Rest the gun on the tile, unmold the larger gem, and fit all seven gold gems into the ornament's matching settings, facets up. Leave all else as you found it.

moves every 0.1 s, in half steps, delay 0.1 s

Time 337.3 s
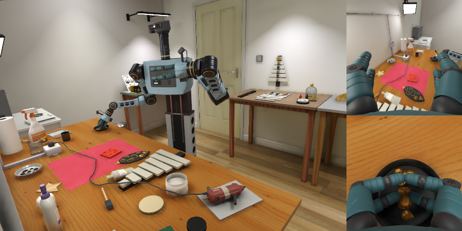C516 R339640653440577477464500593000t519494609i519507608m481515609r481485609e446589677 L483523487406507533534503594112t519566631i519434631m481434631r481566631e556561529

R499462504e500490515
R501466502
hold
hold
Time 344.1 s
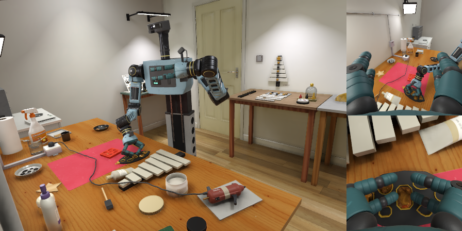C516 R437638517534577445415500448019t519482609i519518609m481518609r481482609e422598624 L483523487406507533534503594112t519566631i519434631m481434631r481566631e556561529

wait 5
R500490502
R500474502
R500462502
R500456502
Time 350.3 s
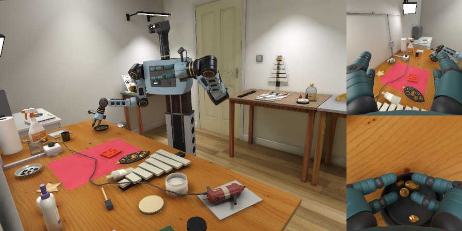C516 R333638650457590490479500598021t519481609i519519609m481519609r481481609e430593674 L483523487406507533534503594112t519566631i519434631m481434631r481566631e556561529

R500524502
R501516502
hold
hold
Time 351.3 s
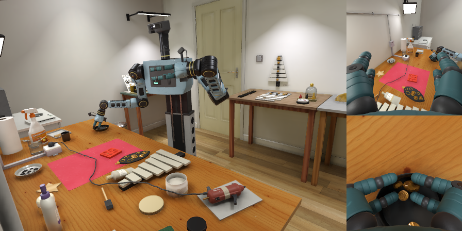C516 R333641650457590490478500598019t519482609i519518609m481518609r481482609e430593673 L483523487406507533534503594112t519566631i519434631m481434631r481566631e556561529

Rt500506499i500495499m500495500r500505500
Ri500495500m500501500r500499500
Rt500505500i500495500m500501500r500499500
Rt500505500i500495500
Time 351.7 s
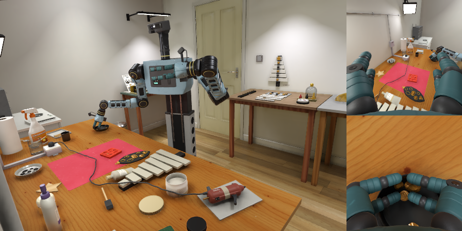C516 R333641650457590490478500598005t519490609i519511609m481514609r481486609e430593673 L483523487406507533534503594112t519566631i519434631m481434631r481566631e556561529

Ri500495500
Ri500497500
Rt500500499i500499499m500497499r500502499
hold
Rt500501499i500498498m500497499r500504499
Rr500503499
hold
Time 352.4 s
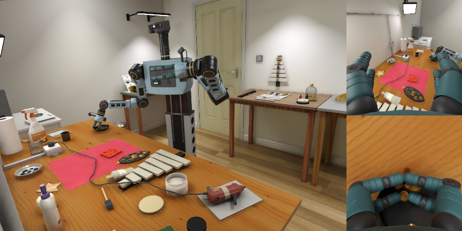C516 R332641650457590490478500598000t519493608i519507608m481513608r481487608e430593673 L483523487406507533534503594112t519566631i519434631m481434631r481566631e556561529

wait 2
R500494502
R500482502
R500472502
R500466502
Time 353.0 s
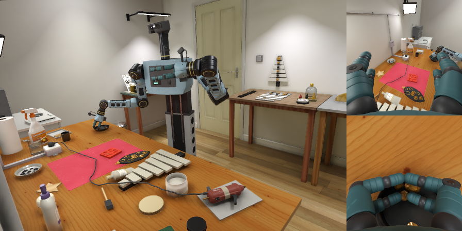C516 R332640650457590490478500598000t519493608i519507608m481512608r481488608e430593673 L483523487406507533534503594112t519566631i519434631m481434631r481566631e556561529

R502472500t500501500m500499500
Rt500503501i500497501m500496501r500504501
hold
Rm500496501
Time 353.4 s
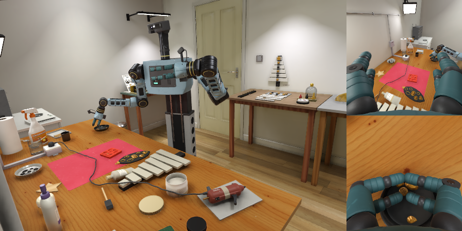C516 R332636650457590490478500598000t519494609i519507609m481510608r481490608e430593674 L483523487406507533534503594112t519566631i519434631m481434631r481566631e556561529

Rt500498499i500502499m500500501r500500501
R507498504500494498500t500491499i500508499m500506501r500494501
R517496506501484494500m500507500
R529492509505474489500i500505499r500495500
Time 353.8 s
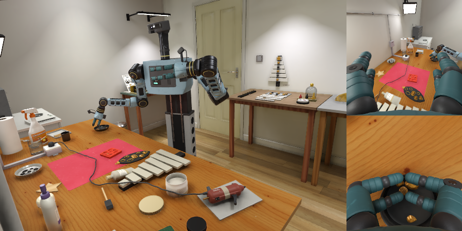C516 R333636650458590490477500597005t519489609i519511610m481511610r481489609e430593674 L483523487406507533534503594112t519566631i519434631m481434631r481566631e556561529

R536490513506466485500
R542490515506460483500
R544494515506458483500
R544496515506460483500
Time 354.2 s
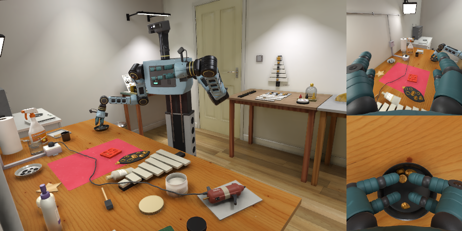C516 R339634652468594486458499591012t519485609i519514609m481514609r481486609e430590679 L483523487406507533534503594112t519566631i519434631m481434631r481566631e556561529

R542500515508462485500
R536500513507468487500
R529500509507476489500
R519500507504484493500
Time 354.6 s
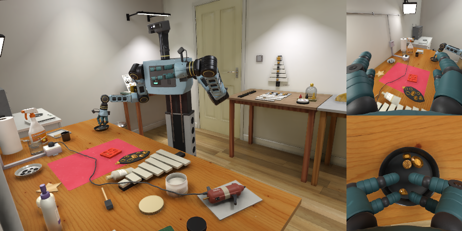C516 R346634654478596484440500580012t519485609i519514609m481515609r481486609e431586685 L483523487406507533534503594112t519566631i519434631m481434631r481566631e556561529

hold
hold
hold
R498516508
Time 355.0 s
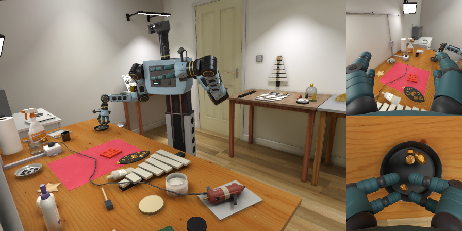C516 R348634655481597485436500577012t519485609i519514609m481515609r481486609e431585686 L483523487406507533534503594112t519566631i519434631m481434631r481566631e556561529

R495532513
R492540515
R494536515
R495524511
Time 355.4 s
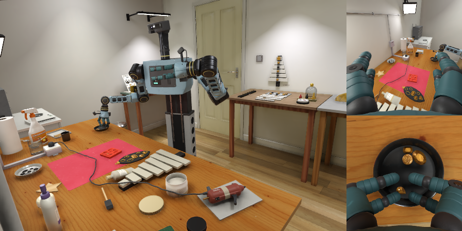C516 R347639656482597485436500577012t519485609i519514609m481515609r481486609e430585686 L483523487406507533534503594112t519566631i519434631m481434631r481566631e556561529

hold
hold
hold
hold
R490500499r500499501
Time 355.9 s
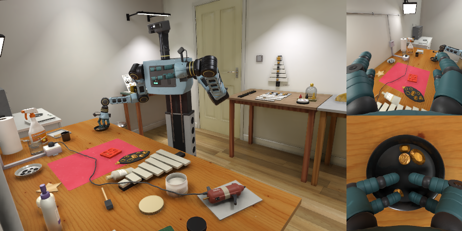C516 R346641657482597485436500577012t519485609i519514609m481515609r481486608e430585685 L483523487406507533534503594112t519566631i519434631m481434631r481566631e556561529

R478500496
R468500494
R465500493
R466500495r500498501
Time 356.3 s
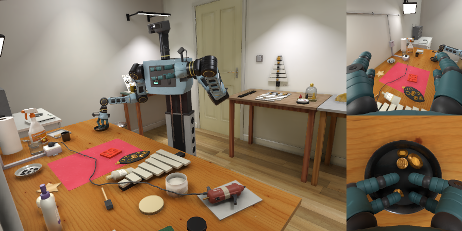C516 R343641657482597485436500577012t519485609i519514609m481515609r481486608e427586685 L483523487406507533534503594112t519566631i519434631m481434631r481566631e556561529

R468500496
Rr500498502
R490500499
R498494500498498501500
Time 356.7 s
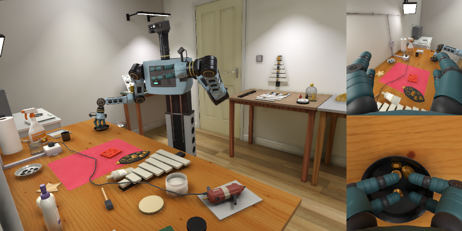C516 R338641656482597485436500577012t519485609i519514609m481515609r481485609e422586683 L483523487406507533534503594112t519566631i519434631m481434631r481566631e556561529

R500488498498492501500
R504486499493484502500
R507490498491474504500r500501500
R511492497488466505500r500501499
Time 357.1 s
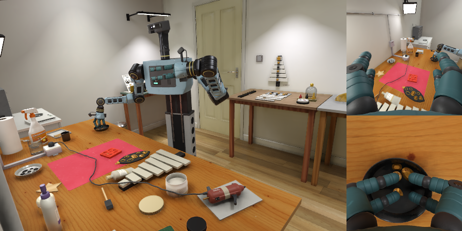C516 R338640655482597483433501575012t519485609i519514609m481515609r481484610e422586684 L483523487406507533534503594112t519566631i519434631m481434631r481566631e556561529

R512494495486460507500
R512494495486456507500
R511494497486454507500
R512494495486454507500
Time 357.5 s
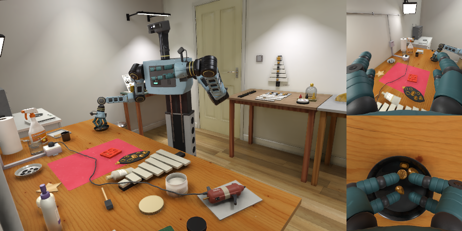C516 R339639654484595472419503559012t519485609i519514609m481515609r481485609e423584686 L483523487406507533534503594112t519566631i519434631m481434631r481566631e556561529

R512494495484454506500
R512496495484456506500
R510494494484456506500
R510494494486456507500
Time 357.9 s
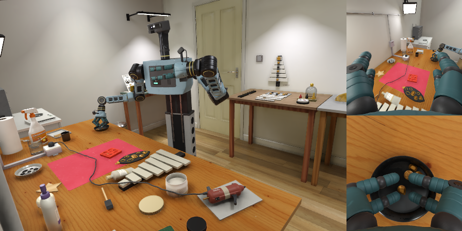C516 R341638653489591460406504535012t519485609i519514609m481515609r481485609e422583688 L483523487406507533534503594112t519566631i519434631m481434631r481566631e556561529

R510494494486456507500
R510494494486458505500
R509496496486462505500
R509496496489468503500
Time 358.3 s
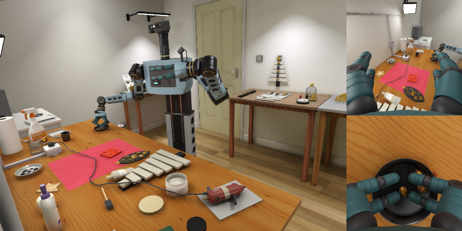C516 R343637651497587452401502510012t519485609i519514609m481515609r481485609e420581688 L483523487406507533534503594112t519566631i519434631m481434631r481566631e556561529

R507496498493476504500
R504498499495486503500
hold
hold
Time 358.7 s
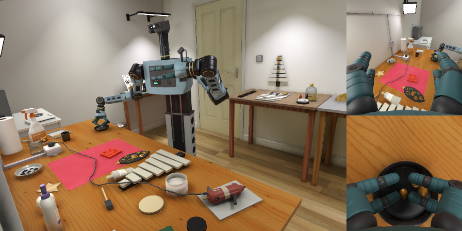C516 R344637650503585447400500494012t519485609i519514609m481515609r481485609e418581688 L483523487406507533534503594112t519566631i519434631m481434631r481566631e556561529

hold
hold
R504506499500492498500
R506514500502484499500
R506524500502484500500
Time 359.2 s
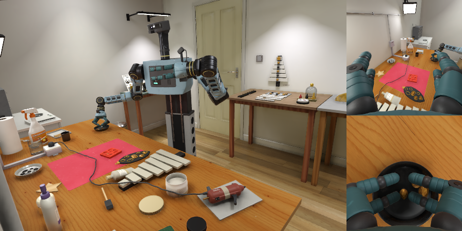C516 R344637650504585447400500493012t519485609i519514609m481515609r481485609e418581688 L483523487406507533534503594112t519566631i519434631m481434631r481566631e556561529

R504528499502488500500
R504524501500494500500
hold
hold
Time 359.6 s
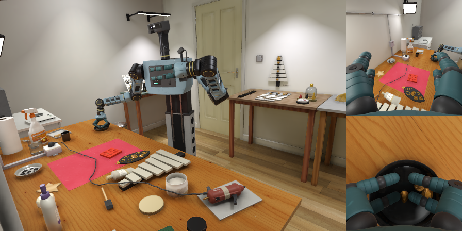C516 R345641650508585448401500485012t519485609i519514609m481514609r481486609e415581688 L483523487406507533534503594112t519566631i519434631m481434631r481566631e556561529

hold
hold
Rt500505500i500495500m500496501r500504501
hold
Rt500505500i500495500m500496501r500504501
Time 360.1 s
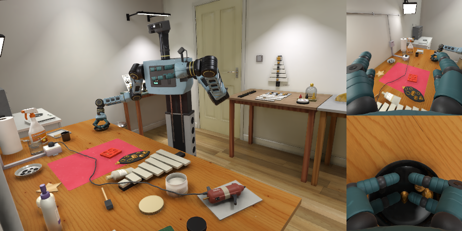C516 R345641650508585448401500485010t519486609i519513609m481514608r481487608e415581688 L483523487406507533534503594112t519566631i519434631m481434631r481566631e556561529

Rt500505500i500495500m500496501r500504501
Rt500505500i500495500m500501501r500499501
Rt500500499i500500499m500499500r500501500
Rt500500499i500499499m500498499r500502499
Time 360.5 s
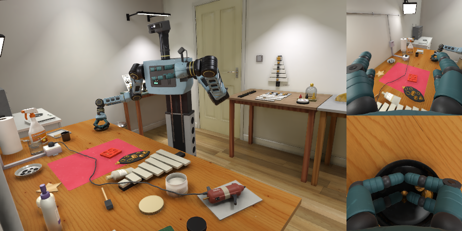C516 R345641650508585448401500485000t519493610i519507609m481511609r481489609e415581688 L483523487406507533534503594112t519566631i519434631m481434631r481566631e556561529

Ri500499498r500502499
hold
Rt500500499
R500502500
R502490500
R502476500
R501464502
R501460502
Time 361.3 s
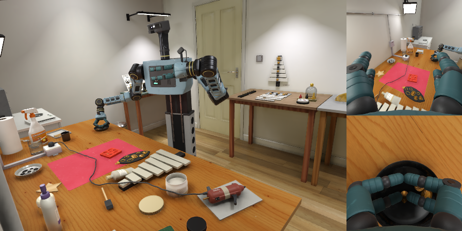C516 R345639650509585448401501485000t519492608i519507608m481511609r481489608e416581688 L483523487406507533534503594112t519566631i519434631m481434631r481566631e556561529

R501472502
hold
hold
hold
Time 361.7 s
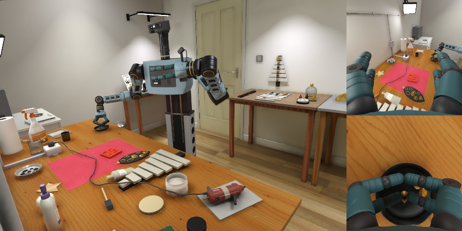C516 R345635650509585448401501485000t519492608i519507608m481511609r481489608e416580689 L483523487406507533534503594112t519566631i519434631m481434631r481566631e556561529

Re498492508
Re495476521
R502498500e487456534
Re483444541
R503490495500502500500e487450536
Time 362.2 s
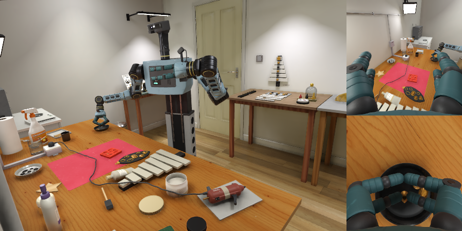C516 R345635650509585448401501485000t519492608i519507608m481511609r481489608e415576692 L483523487406507533534503594112t519566631i519434631m481434631r481566631e556561529

R506472475500508500500e500470523
R511454449500514502500
R516442420498522501500
R520444396498526501500
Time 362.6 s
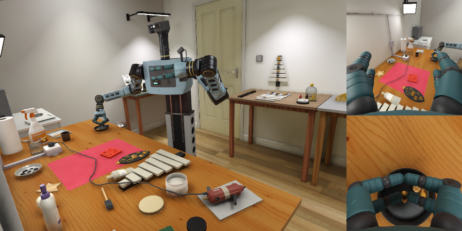C516 R346631647507585448401500488000t519492608i519507608m481511609r481489608e414570697 L483523488406507533534503594112t519566631i519434631m481434631r481566631e556561529

R524460380498528500500
R529478371498528500500
R534490368498528500500
R538496367498528501500
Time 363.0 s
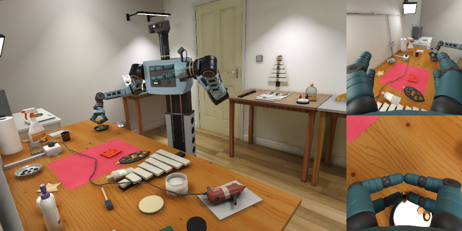C516 R349624628498585448400500504000t519492608i519507608m481511609r481489608e416572696 L483523487406507533534503594112t519566631i519434631m481434631r481566631e556561529

R542498366498526501500
R544498367498526501500
R548498370498528501500
R554498371498528500500
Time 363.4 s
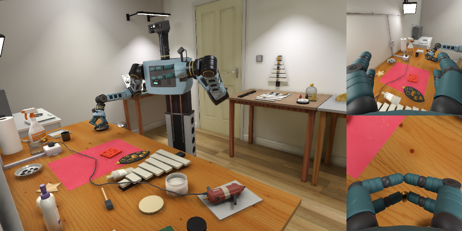C516 R355624606490585449402500519000t519492608i519507608m481511609r481489608e413577690 L483523487406507533534503594112t519566631i519434631m481434631r481566631e556561529

R557498372498528500500
R561498375498528500500
R565498376500528502500
R568496379500528502500
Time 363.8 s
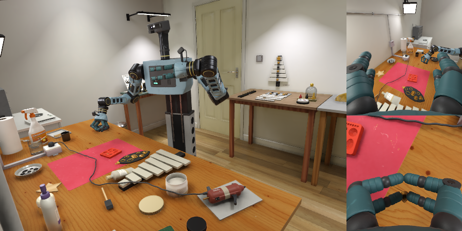C516 R364624584482585451406500535000t519492608i519507608m481511609r481489608e410586679 L483523487406507533534503594112t519566631i519434631m481434631r481566631e556561529

R572496380498528501500e508552388
R575496383498528500500
R579496386498528500500
R584496389498528500500
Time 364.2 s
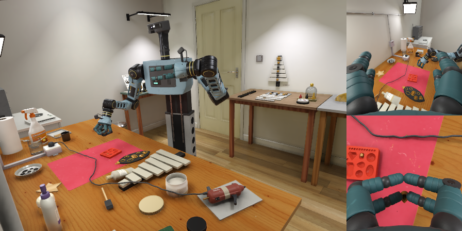C516 R376624564473585455413499550000t519492608i519507608m481511609r481489608e411595661 L483523487406507533534503594112t519566631i519434631m481434631r481566631e556561529

R588496390498528500500
R591496393500528500500e552512379
R595496396500528500500e553502381
R597498401500528502500e556494386
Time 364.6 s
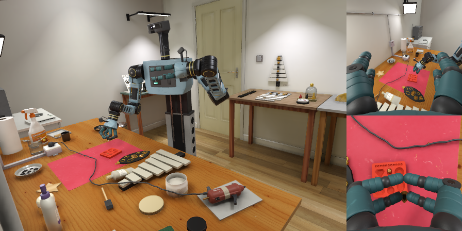C516 R390624545467585460423500564000t519492608i519507608m481511609r481489608e419600640 L483523487406507533534503594112t519566631i519434631m481434631r481566631e556561529

R601504404498528501500e560486394
R597514411498528501500e560478402
R590532422498524500500e545474414
R576544437498522500500e520474429
